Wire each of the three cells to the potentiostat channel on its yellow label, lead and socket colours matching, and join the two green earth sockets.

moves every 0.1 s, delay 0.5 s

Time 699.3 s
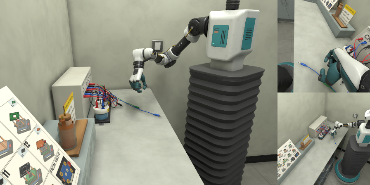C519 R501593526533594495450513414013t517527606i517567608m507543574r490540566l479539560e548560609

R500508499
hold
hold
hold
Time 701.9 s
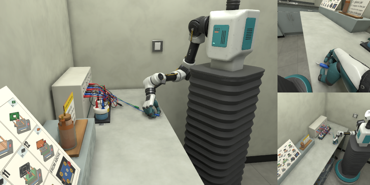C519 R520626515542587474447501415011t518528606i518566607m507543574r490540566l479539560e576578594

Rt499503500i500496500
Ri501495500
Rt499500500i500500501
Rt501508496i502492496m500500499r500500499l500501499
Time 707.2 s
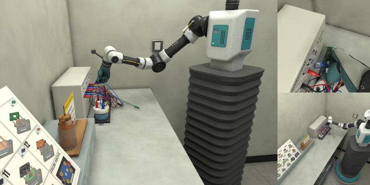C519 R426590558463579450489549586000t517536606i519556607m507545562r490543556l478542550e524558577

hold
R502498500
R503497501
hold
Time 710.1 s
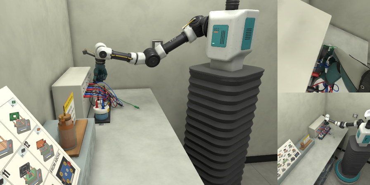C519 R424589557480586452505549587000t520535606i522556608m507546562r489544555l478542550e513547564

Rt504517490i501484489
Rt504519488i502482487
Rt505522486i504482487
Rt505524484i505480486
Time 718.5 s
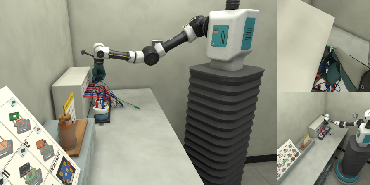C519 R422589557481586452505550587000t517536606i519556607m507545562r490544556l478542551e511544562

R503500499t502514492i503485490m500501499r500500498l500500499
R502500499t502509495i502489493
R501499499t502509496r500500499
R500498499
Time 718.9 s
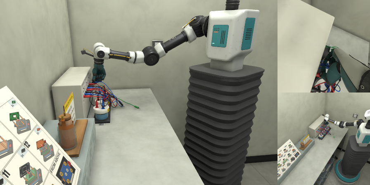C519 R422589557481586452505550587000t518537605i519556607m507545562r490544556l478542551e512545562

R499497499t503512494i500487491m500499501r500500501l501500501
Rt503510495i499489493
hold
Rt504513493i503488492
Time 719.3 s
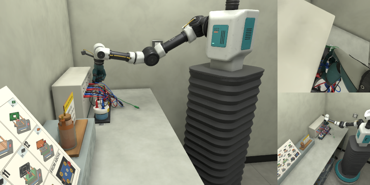C519 R422590557481586452505550587000t518536606i521556608m507546561r490544555l477542550e512545562

Rt504517491i504485490
R502498502t504519489i504483488
R501497503t505521487i505481486
R499497502t505523485i505480484
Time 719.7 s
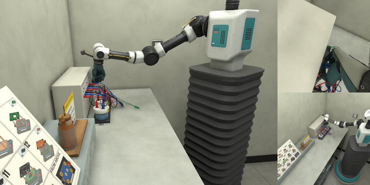C519 R421589557481586452505550587000t517535606i519556607m507545562r490544556l478542551e511544561

R497497501
R495497500
R495497500
R494497500
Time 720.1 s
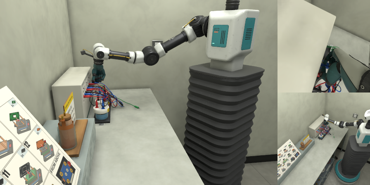C519 R422589557481586452505550587000t517535606i519556607m507545562r490544556l478542551e511544561

R495497500
R496497499
R495496499
R494496498
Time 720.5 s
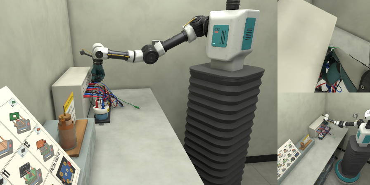C519 R420589557481586452505550587000t516536605i519555607m507545562r490544556l478542551e510541559

R493496498
R492496497
R492496496
R492496496t506522485
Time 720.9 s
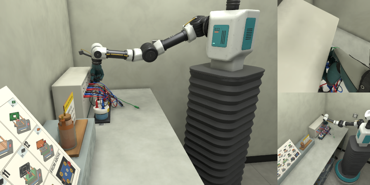C519 R419589557481586452505550587000t515536605i519556607m507545562r490544556l478542551e509539558

R492495496
R491495496
R491495495
R499500498500500500500
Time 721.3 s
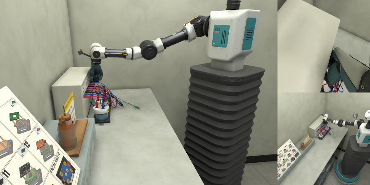C519 R417589556481586452506550587000t515537605i519556607m507545562r490544556l478542551e506534555

hold
hold
hold
hold
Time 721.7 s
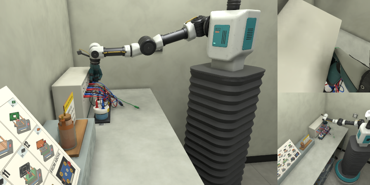C519 R416589556482586452506550587000t512538604i519556607m507545562r490544556l478542551e505528553

hold
R500499499t507518489i504482487
R501499499t503508496i502492495
R502499499t500499500i500501500
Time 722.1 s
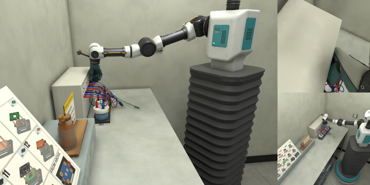C519 R417589556482586452506549587000t512537604i519556607m507545562r490544556l478542551e505530554

Rt499497500i499503500
R502497500t500495501i499504500
R503494501
R505489503t501497500
R508483505t502499500i499502500m500499504r500498503l500498503
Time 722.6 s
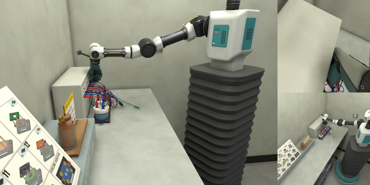C519 R417589556482586452506549587000t513537604i519556607m507545562r490544556l478542551e506532554

R512474509t503500501i499502501m500499506r500499503l500499503
R515467512500497500500t504498502i500504501m500500507r500498506l500499503
R516467512499487499500t503498501i500503500m500500506r500499504l501498504
R516472508498476498500i500502500m500500506
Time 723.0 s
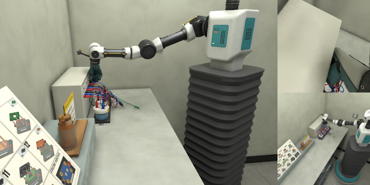C519 R417589557482586452506549587005t512532605i518560607m507545562r490544556l478542551e506534556

R515479505498470498500r500500502l501499503
R515484501498469499500t501500500r500500502
R515488499499469500500r500500502l500500502
R515491498500469501500r500500502
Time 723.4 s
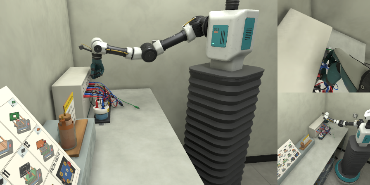C519 R421578561483586452503549587008t516530606i518563608m507544569r490541560l478541554e509540565

R514494497500469502500l500500502
R514495496500469503500r500499501
R514496496500469503500r500499501
R514497496501470503500
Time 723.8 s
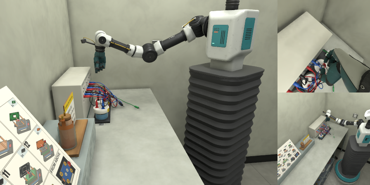C519 R428570562507585448469552580010t517529606i518565608m507544574r490541563l479539558e511542574

R514498495501470504500
R515500494501470505500
R515501495501470505500
R515501495502469505500
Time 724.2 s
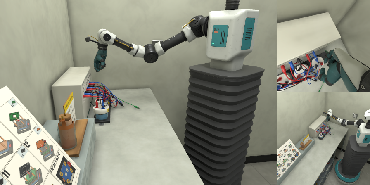C519 R433569561524586454439550561010t517530606i518565608m507544574r490541565l478539559e513543579

R514502495502470505500
R514503494501470505500
R515504493501470506500
R515504493502470506500
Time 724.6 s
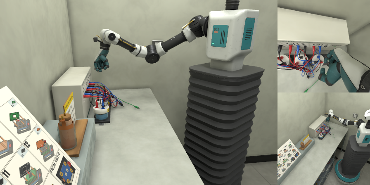C519 R439569560536588469416545530010t517530606i518565608m507544574r490540566l478539560e516545586

R515506494502470506500
R515506494501470506500
R515507493501471507500
R515508493501471507500
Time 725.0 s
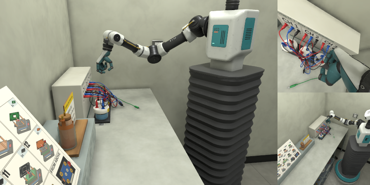C519 R445571559539591489408538491010t517530606i518565608m507544574r490540566l478539560e519546592

R515510493501470507500
R515510493501470508500
R515512492500470508500
R515512492500471508500
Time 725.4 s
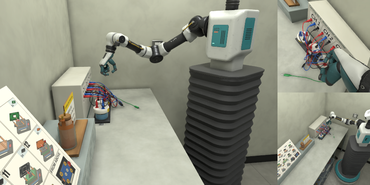C519 R450574557532595507417531453010t517530606i518565608m507544574r490540566l478539560e523547598

R516514493500471509500
R515515493499471510500
R515518493498471510500
R515520493498472510500
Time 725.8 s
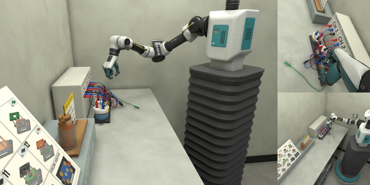C519 R456579554513597520445524420010t517530606i518565608m507544574r490540566l478539560e528547605

R515524493497472512500
R513527494496474513500
R510533496496479513500
R507538498496484512500
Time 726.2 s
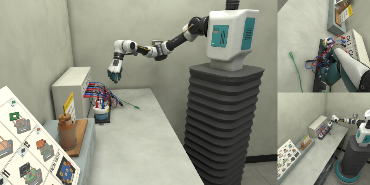C519 R461585552493597521476519405010t517530606i518565608m507544574r490540566l478539560e531546610

R503531499498491507500
R501519499
R500507498
hold
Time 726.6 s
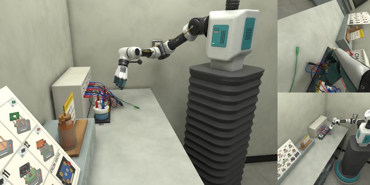C519 R466597549468594508516514402010t517530606i518565608m507544574r490540566l478539560e539546616

hold
hold
R503508501499501500500
R505517501
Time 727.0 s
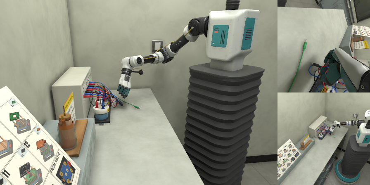C519 R466608548459591502526513404010t518530606i518565608m507544574r490540566l478539560e543553614

R504521500
R499518498499500501500
R495515497
R493513496
